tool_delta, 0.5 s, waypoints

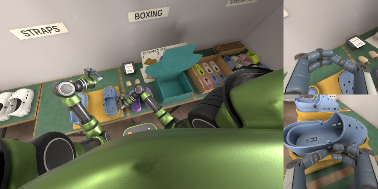R -201 741 258, -85 52 10, 2 -16 99, 7, tips 0 -14 129, 12 13 131, -12 8 130. L -306 510 386, -7 44 90, 91 40 -12, 0, tips 0 6 128, 12 -3 130, -12 -3 130. Base. Camera 1620, 0 92 40, 100 0 0

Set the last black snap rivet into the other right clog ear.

R500500500499499499508t500496500i500504500m500504500 L500500500499500500500t500500500i500500499m500500499 B500500500
